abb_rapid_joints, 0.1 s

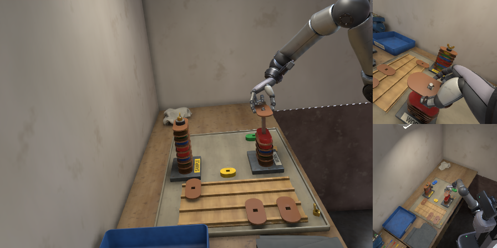R joints 152 8 -84 122 85 -70 -77, 286 -459 224, 35 38 -85, 72 -69 -1, 32, tips 13 9 105, 12 69 105, 5 37 55, -8 35 49. Torso joints 736. Base. Camera 1143 164 622, -59 -72 -38, -74 66 -11
MoveAbsJ [152.2,7.7,-84.1,122.2,84.6,-69.8,-76.9], vmax, fine, tool0;
g_MoveTo 31.6;
Set_thumb [12.8,9.0,104.5];
Set_index [12.4,69.4,105.2];
Set_middle [5.0,36.9,54.6];
Set_ring [-8.3,35.1,48.7];
Set_torso [735.9];
Set_base [0.0,0.0,0.0];

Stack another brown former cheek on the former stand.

MoveAbsJ [152.3,8.3,-83.5,122.8,85.9,-69.2,-78.6], vmax, fine, tool0;
g_MoveTo 16.9;
Set_thumb [13.6,16.0,103.5];
Set_index [13.4,62.6,105.5];
Set_middle [5.0,36.9,55.1];
Set_ring [-8.3,35.1,48.6];
